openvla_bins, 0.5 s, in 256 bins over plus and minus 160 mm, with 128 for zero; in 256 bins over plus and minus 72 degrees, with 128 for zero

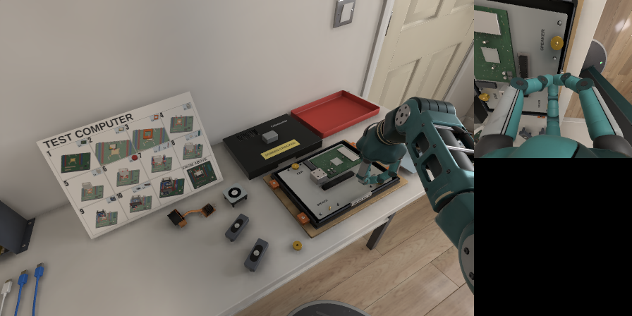R 346 54 599, 13 73 67, 6 67 -74, 0, tips 0 -7 150, 6 3 150, -6 3 150. Base. Camera 559, -13 -73 -67

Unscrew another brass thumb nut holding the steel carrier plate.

164 123 146 131 141 140 1 128 114 137 146 138 142 110 138 142 128 128 128
